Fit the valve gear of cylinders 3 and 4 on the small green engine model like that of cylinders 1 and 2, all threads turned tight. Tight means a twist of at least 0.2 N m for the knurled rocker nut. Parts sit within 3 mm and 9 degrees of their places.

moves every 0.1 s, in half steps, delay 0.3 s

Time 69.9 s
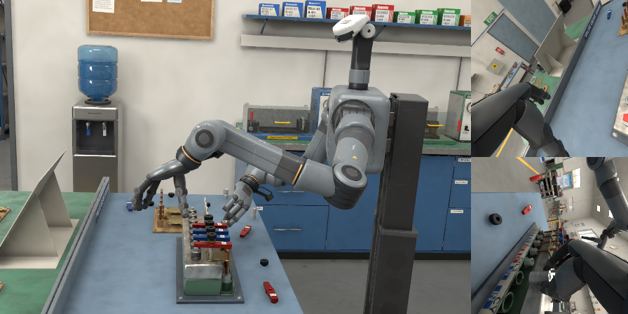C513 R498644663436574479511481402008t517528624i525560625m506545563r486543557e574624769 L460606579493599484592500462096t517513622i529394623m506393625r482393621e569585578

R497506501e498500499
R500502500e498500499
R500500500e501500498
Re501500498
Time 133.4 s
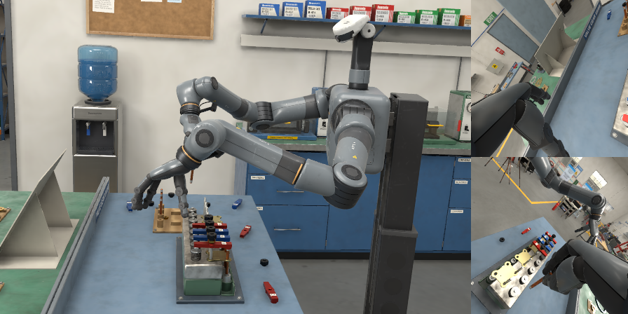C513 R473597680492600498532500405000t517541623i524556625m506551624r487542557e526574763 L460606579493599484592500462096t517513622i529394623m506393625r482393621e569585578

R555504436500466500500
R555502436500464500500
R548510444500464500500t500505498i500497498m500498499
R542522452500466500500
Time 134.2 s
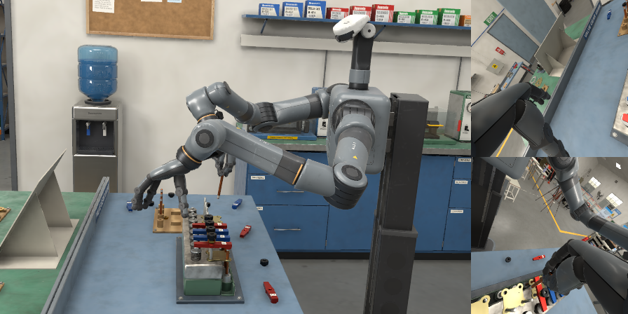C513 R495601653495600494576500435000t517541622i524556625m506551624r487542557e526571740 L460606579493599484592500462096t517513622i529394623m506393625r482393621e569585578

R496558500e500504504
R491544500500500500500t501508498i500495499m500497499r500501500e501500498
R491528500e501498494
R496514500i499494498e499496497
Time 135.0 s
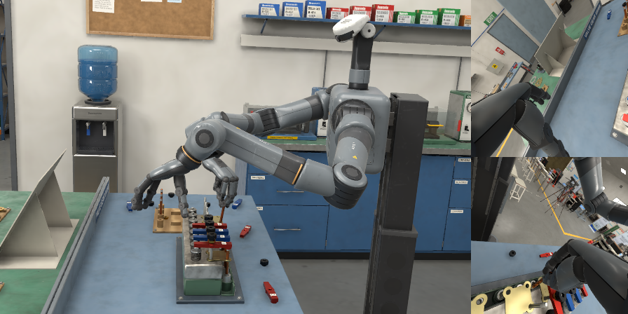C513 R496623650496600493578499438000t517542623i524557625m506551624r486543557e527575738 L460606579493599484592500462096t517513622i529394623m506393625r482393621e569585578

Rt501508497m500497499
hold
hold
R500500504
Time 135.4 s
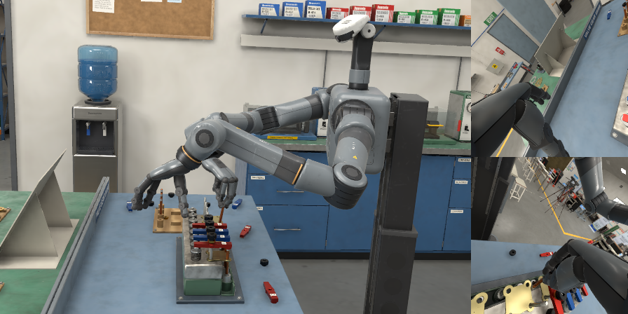C513 R496623650495600493578499438000t517542623i524556625m506550624r486543557e527574738 L460606579493599484592500462096t517513622i529394623m506393625r482393621e569585578

R499502506502500501500
hold
R501500503503500499500
R501500503
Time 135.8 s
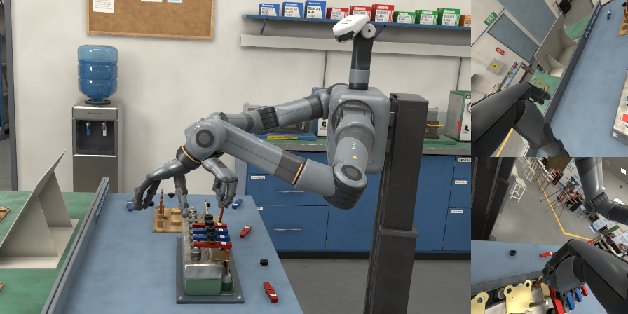C513 R496623650495600493578499438000t517543623i524556625m506550624r486543557e527574738 L460606579493599484592500462096t517513622i529394623m506393625r482393621e569585578

hold
hold
R497504501501500503500
R496508500502500505500
R498512499
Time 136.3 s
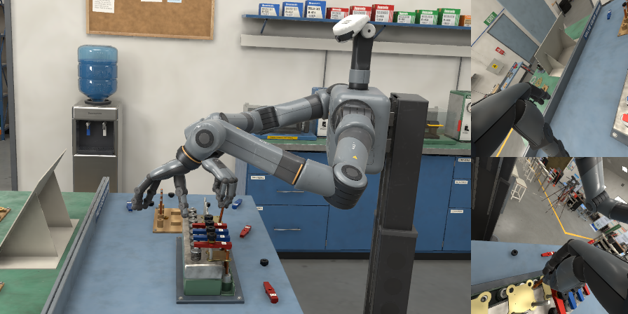C513 R496623651496600495578500438000t517543623i524556625m506549623r486543557e527574738 L460606579493599484592500462096t517513622i529394623m506393625r482393621e569585578

R500514500
R500518500
R500526500
R499538502e501502498
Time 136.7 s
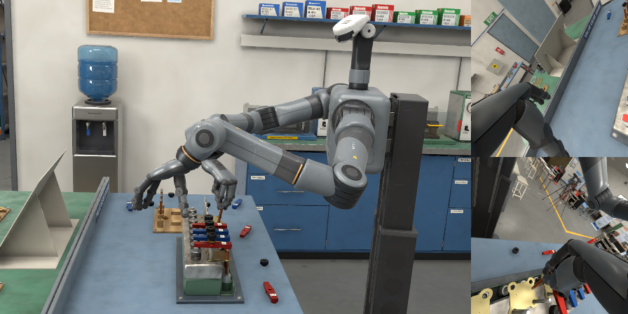C513 R495625651493600496578503438000t517543623i524556625m506549623r486543557e527574738 L460606579493599484592500462096t517513622i529394623m506393625r482393621e569585578

R499546502e499498497
R496548503e500496496
R498546504e500496496
R497538505e500496496
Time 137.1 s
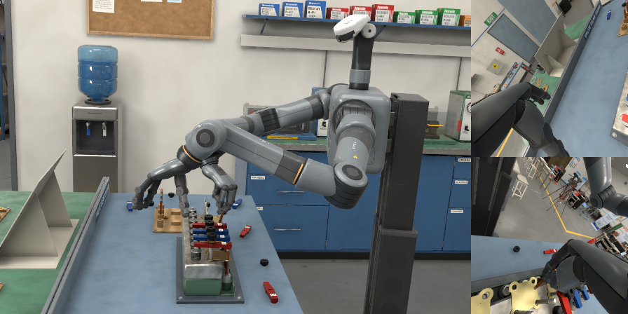C513 R496629651493600495578502438000t518546622i524553624m506548623r486543557e527575737 L460605579493599484592500462096t517513622i529394623m506393625r482393621e569585578

R498528504m500502502e501498494
R499516502e501498498
R500508500
Rm500499499
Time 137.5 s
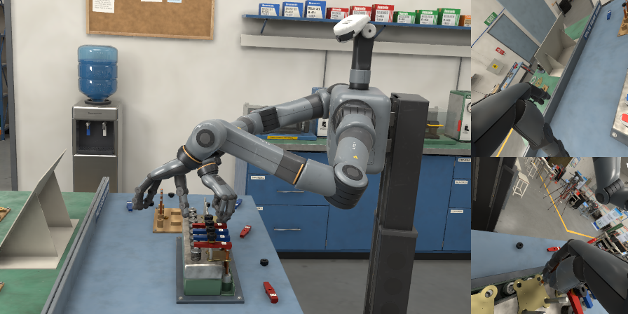C513 R496637651493600495578503438000t519545622i524554624m506547622r486543557e527574737 L460606579493599484592500462096t517513622i529394623m506393625r482393621e569585578

hold
Rt500503499i500497499
Rt500501500i500499500m500500501
Rt500499500i500501500m500501501
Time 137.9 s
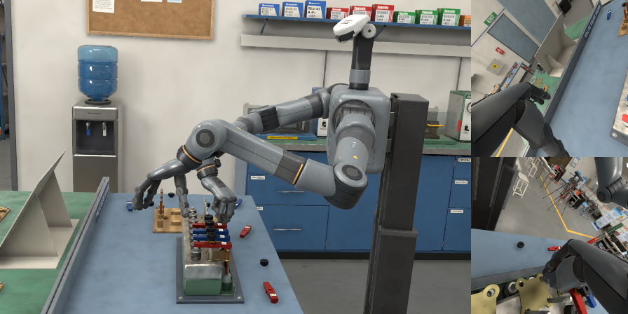C513 R496638651493600495578502438000t518546622i524554624m506547622r486543557e527573736 L460606579493599484592500462096t517513622i529394623m506393625r482393621e569585578

Rt500499500i500502500m500502501
Rt500498500i500502500m500503501
Rt500497500i500503500m500504501
Rt499493500i501506500m500510501r500499501
Rt499488501i501512500m500518501r500499505
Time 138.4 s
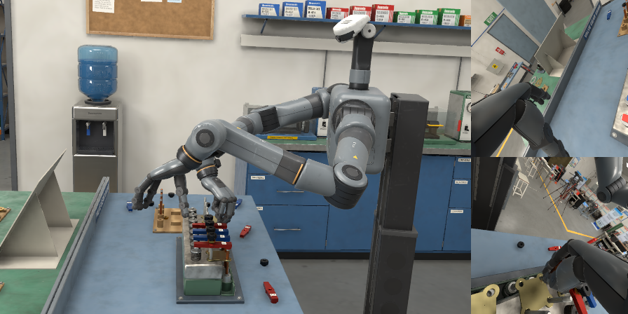C513 R496638651493600495578502438000t519544622i524555624m506548622r486543557e527573736 L460606579493599484592500462096t517513622i529394623m506393625r482393621e569585578

Rt498489501i501512500m500520502r500497507
Rt499492501i501510500m500516502r500498507
R503500499m500511501r500499505
R507492499t500497501m500506501
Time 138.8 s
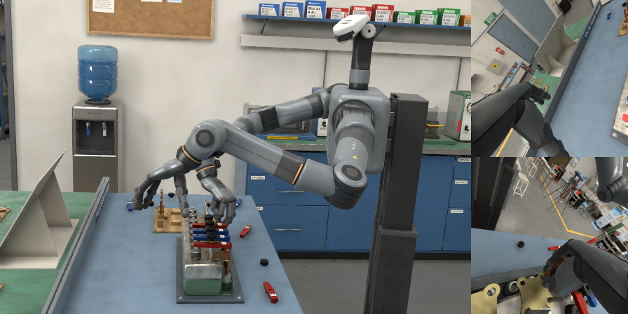C513 R495639651493600496578502438009t518536623i525563624m506560623r487542560e527573736 L460606579493599484592500462096t517513622i529394623m506393625r482393621e569585578

R511480501i500499500m500499500
R514462503t500499500i500495500m500493500r500500501
R516444504i499494500m500492500
R511422501498500499500
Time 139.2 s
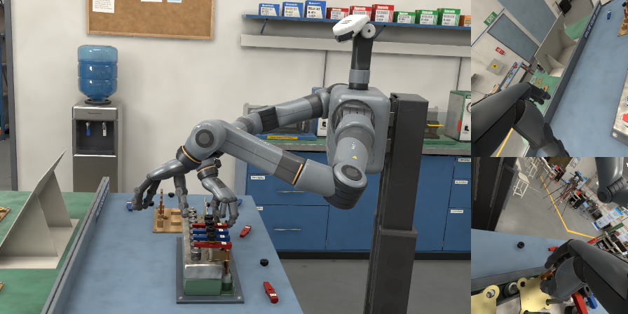C513 R496638651493600496578502438026t517529624i526571624m506573624r487540566e527573737 L460606579493599484592500462096t517513622i529394623m506393625r482393621e569585578

R502408501e488458514
R487414513498504499500m500499500
R473432531500510500500
R459466555500520500500
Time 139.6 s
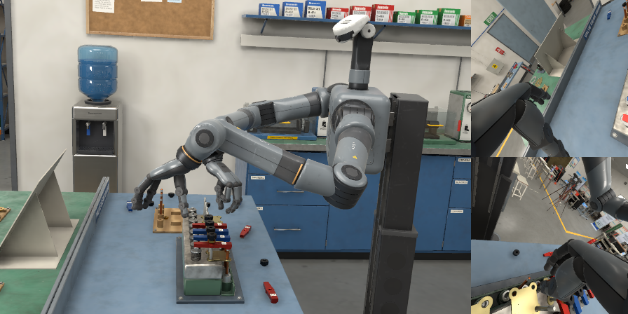C513 R499624651493600495578502438020t517529623i525565624m506565624r487540567e525569742 L460606579493599484592500462096t517513622i529394623m506393625r482393621e569585578

R448498572498528499500
R441516582499532497500
R440524584499532497500e504504567
R439526581500530500500e509506563
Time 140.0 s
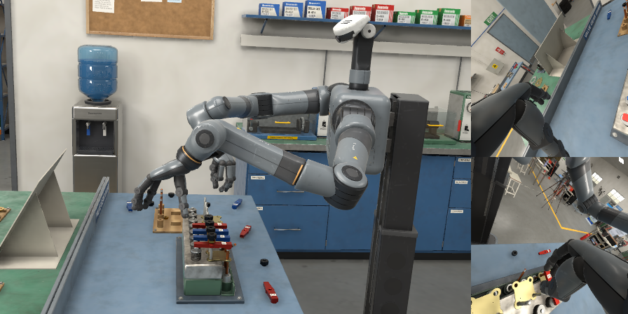C513 R492612660492600495571502430019t517529623i525564624m506565624r487540567e523563749 L460606579493599485592500462096t517513622i529394623m506393625r482393621e569585578

R440524580500530500500e511510555
R441524582500530500500e511510550
R440526584500530500500e512508547
R440526584500530500500e512508539
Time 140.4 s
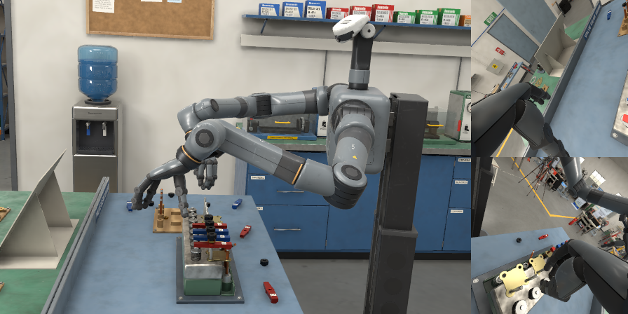C513 R479617678492600496552501415019t517529623i525564624m506565624r487540567e524565764 L460606579493599484592500462096t517513622i529394623m506393625r482393621e569585578

R440524584500530500500e513506536
R441524582500530500500
R439524581500532500500
R439526581500532500500
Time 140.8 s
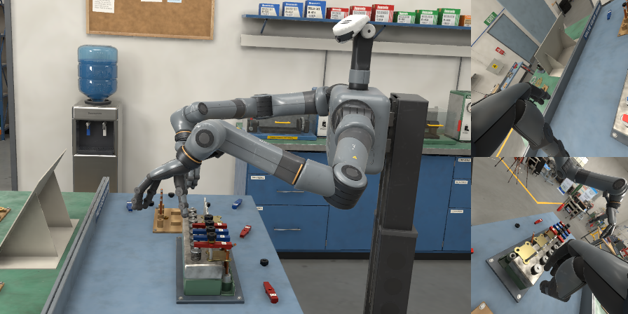C513 R466623696492600498531500405019t517529623i525564624m506565624r487540567e527567774 L460606579493599484592500462096t517513622i529394623m506393625r482393621e569585578

R439524581499530502500
R441524582500528500500
R445522578500528500500
R454524564502524501500
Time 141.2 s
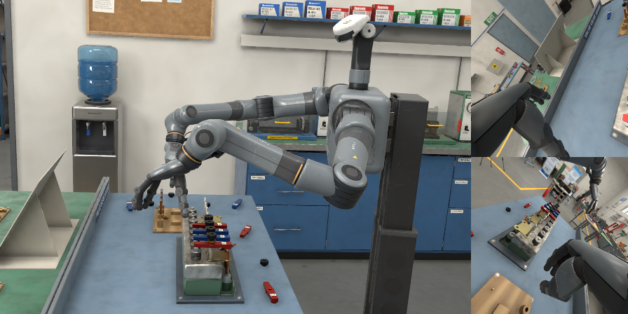C513 R453628714492600499508500400019t517529623i525564624m506565624r487540567e529569779 L460606579493599484592500462096t517513622i529394623m506393625r482393621e569585578

R463530551502520501500
R479536528
R493540510e498508481
R500532500
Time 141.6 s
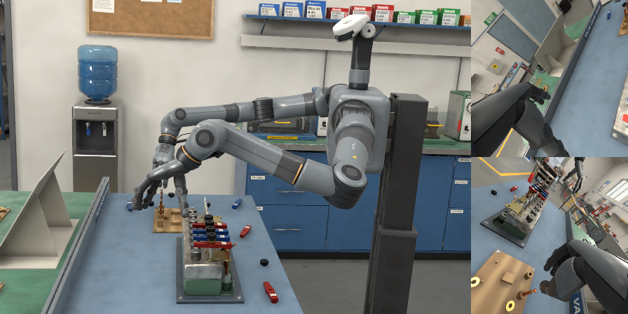C513 R442634730492600501489500401019t517529623i525564624m506565624r487540567e529571778 L460606579493599484592500462096t517513622i529394623m506393625r482393621e569585578

R500518500
R501508498
hold
R500500500
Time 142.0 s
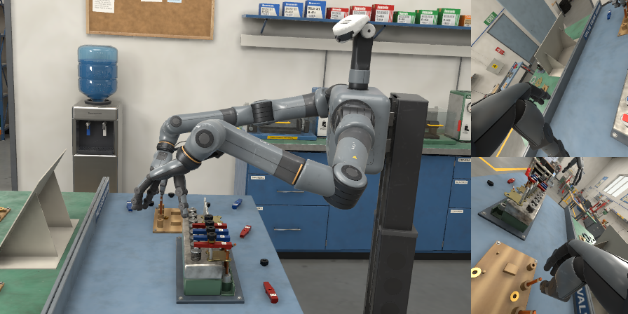C513 R440641732492600501486500401019t517529623i525564624m506565624r487540567e528573774 L460606579493599484592500462096t517513622i529394623m506393625r482393621e569585578

hold
hold
R502508501499502502500t500499500i500501500
R502518501
R502528501
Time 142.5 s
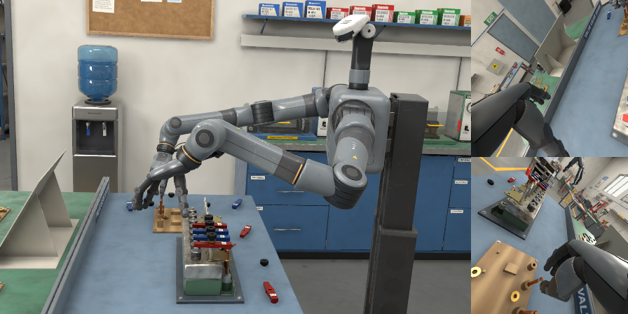C513 R440642732492600501486500401019t517529623i525564624m506565624r487540567e528573773 L460606579493599484592500462096t517513622i529394623m506393625r482393621e569585578

R501530498
R500526500
R500518500
R500508500
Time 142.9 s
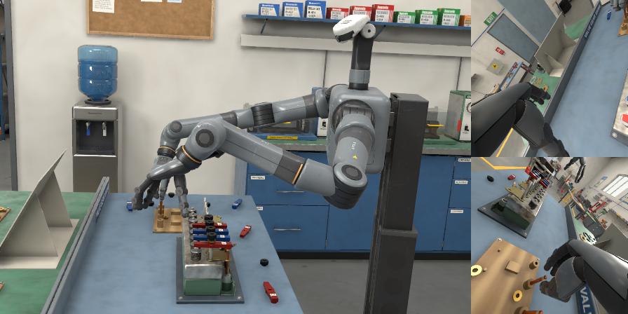C513 R440646732492600501485500401020t517528623i525565624m506565624r487540567e528575772 L460606579493599484592500462096t517513622i529394623m506393625r482393621e569585578

hold
hold
hold
Rt500504500i500496500m500495500
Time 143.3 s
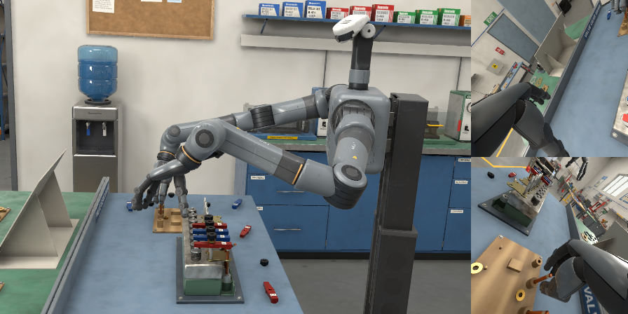C513 R440649732492600501485500401020t517528623i525565624m506565624r487540567e528576769 L460606579493599484592500462096t517513622i529394623m506393625r482393621e569585578

hold
Rt500504500m500495500
Rt500504500i500496500m500495500
Ri500496500m500495500
Rt500504500i500496500m500495500
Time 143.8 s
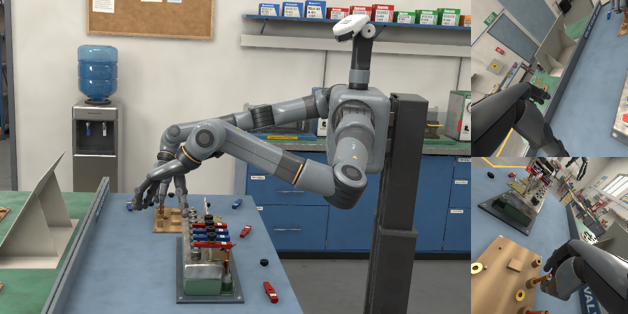C513 R440649732491600501485500401013t517531623i525562624m506561625r487540567e528576769 L460606579493599484592500462096t517513622i529394623m506393625r482393621e569585578

Rt500504500i500496500m500495500
Rt500504500i500496500m500496500
Rt500504500i500496500m500497500
Rt500499500i500495500
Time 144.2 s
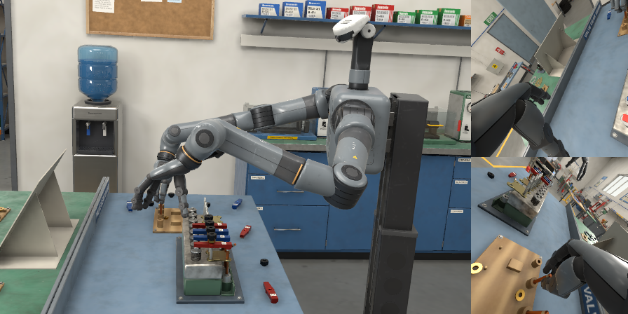C513 R440649732491600501485500401005t517535623i524558624m506555625r487540567e528576769 L460606579493599484592500462096t517513622i529394623m506393625r482393621e569585578

Rt500502499i500499499m500498499
Rt500507498i500498499m500497498r500500498
Rt501510497m500497498r500500497
Rt501507498m500498499
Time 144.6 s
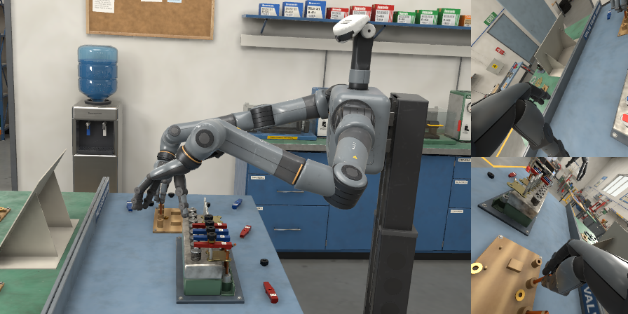C513 R440649732491600501485500401000t517537624i524554625m506552625r487540567e528576769 L460606579493599484592500462096t517513622i529394623m506393625r482393621e569585578

R500494500i500496498m500497499r500500497
R500484500r500500497
R500472500m500498499
R502462501r500500497
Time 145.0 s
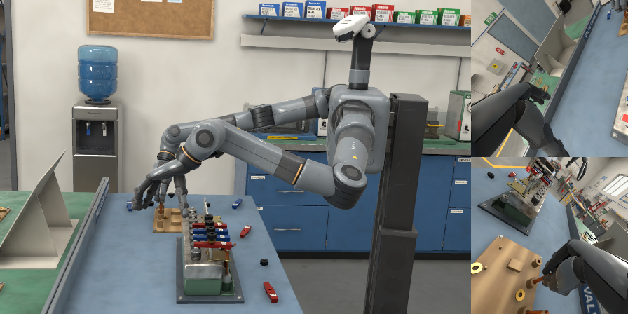C513 R440649732492600501485500401000t517540623i524556625m506551624r487540564e528576769 L460606579493599484592500462096t517513622i529394623m506393625r482393621e569585578

R501452503
R500444500
R500432500m500499500r500501498e499468524
R500414500e499454529
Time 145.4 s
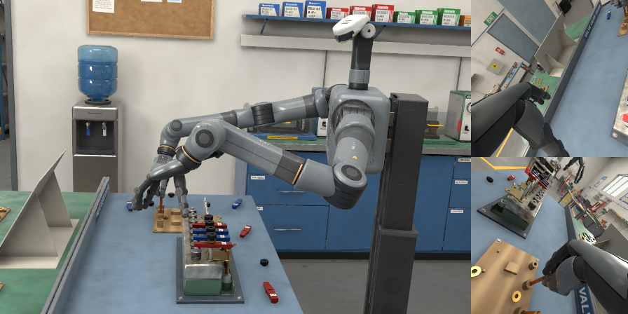C513 R440643732491600501485500401000t517539623i524555624m506550624r487540560e528575773 L460606579493599484592500462096t517513622i529394623m506393625r482393621e569585578

R503400499
R504394497
R509396491
R518398478
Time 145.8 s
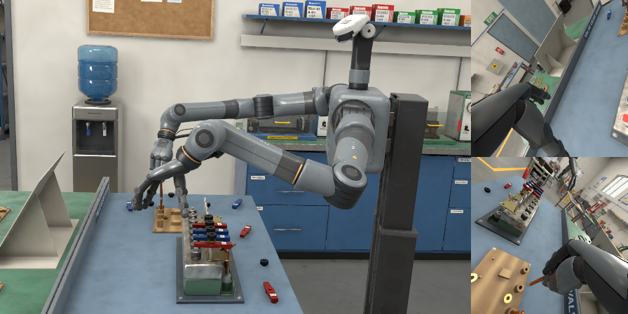C513 R440626732491600501485500401000t517539623i524555624m506550624r487541558e529568779 L460606579494599484592500462096t517513622i529394623m506393625r482393621e569585578

R533414461498492499500e504464515
R548436444498478499500e498468504
R557460430500470500500
R564482422501468498500
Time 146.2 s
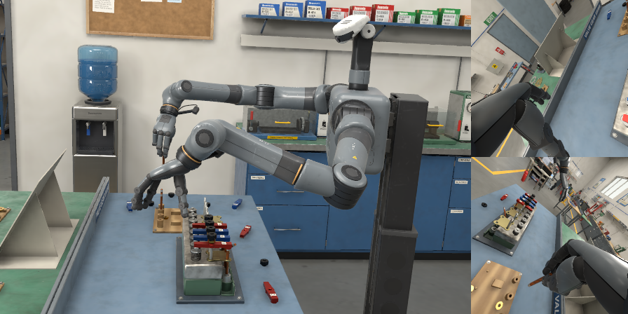C513 R443604729491600501486500401000t517539623i524555624m506550624r487541558e530559784 L460606579493599484592500462096t517513622i529394623m506393625r482393621e569585578

R565494419501468498500
R569502416498470499500
R569504416498472499500
R568504418500472500500e491502478
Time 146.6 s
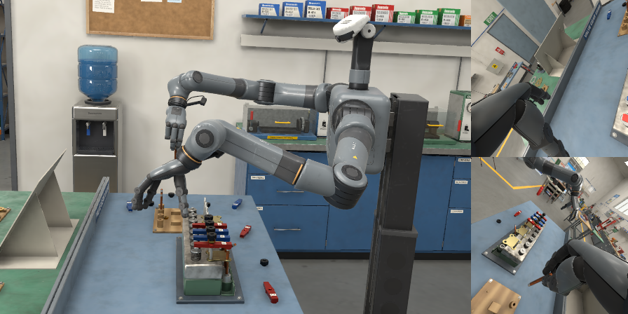C513 R455597713492600500507500400000t517539623i524555624m506550624r487541558e530555784 L460606579493599484592500462096t517513622i529394623m506393625r482393621e569585578

R568502418500470500500e488500470
R568502418498470499500e489502468
R568504418498472499500
R568504418500472500500
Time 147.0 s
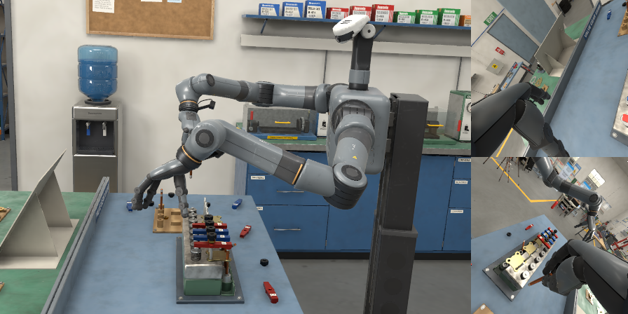C513 R470597695492600498529500404000t517539623i524555624m506550624r487541558e528556780 L460606579493599484592500462096t517513622i529394623m506393625r482393621e569585578

R568506418500470500500
R567508420500470500500
R560526429501476498500
R545556446500482500500e496518460
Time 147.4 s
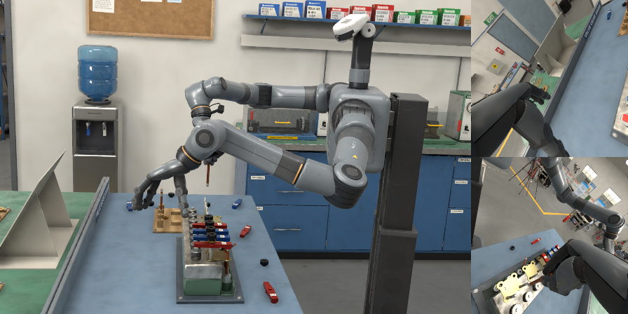C513 R485598677493600496550500413000t517539623i524555624m506550624r487541558e525557772 L460606579493599484592500462096t517513622i529394623m506393625r482393621e569585578

R524576470498490499500
R509578491
R500570500r500501499
R493556501t500505499
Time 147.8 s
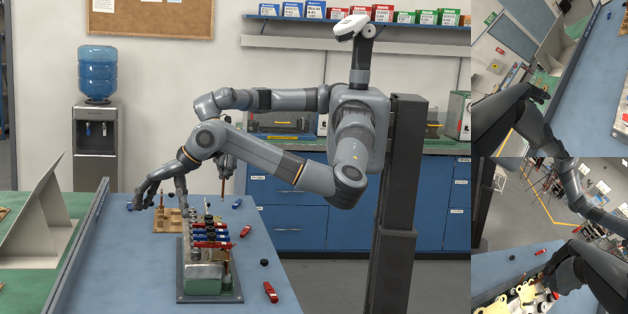C513 R496607663493600495564500423000t517539623i524555624m506550624r487541558e523559761 L460606579493599484592500462096t517513622i529394623m506393625r482393621e569585578

R492538498
R492522498
R496510500
hold
